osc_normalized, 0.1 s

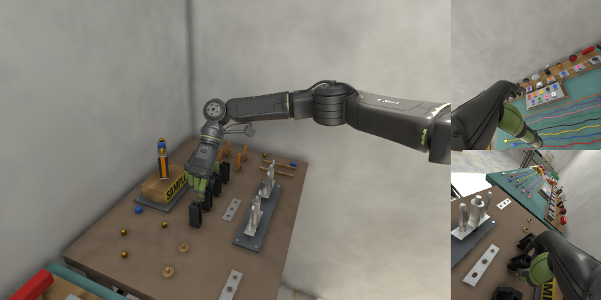R 518 -412 67, 0 0 -100, 23 97 0, 22, tips 15 21 124, 15 72 126, 6 43 75, -10 40 66, -21 39 59. L 512 320 382, 0 0 -100, -100 0 0, 96, tips 15 12 123, 21 -106 124, 4 -106 125, -13 -107 122, -28 -104 102. Base. Camera 401 137 547, 11 -85 -52, -99 -14 3

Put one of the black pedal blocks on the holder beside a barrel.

[0.000, 0.000, 0.000, 0.000, 0.000, 0.000, 0.55, 0.000, 0.000, 0.000, 0.000, 0.000, 0.000, 0.000, 0.000, 0.000, 0.000, 0.000, 0.000, 0.000, 0.000, 0.000, 0.000, 0.000, 0.000, 0.000, 0.000, 0.000, -1.00, 0.000, 0.000, 0.000, 0.000, 0.000, 0.000, 0.000, 0.000, 0.000, 0.000, 0.000, 0.000, 0.000, 0.000, 0.000, 0.000, 0.000, 0.000]
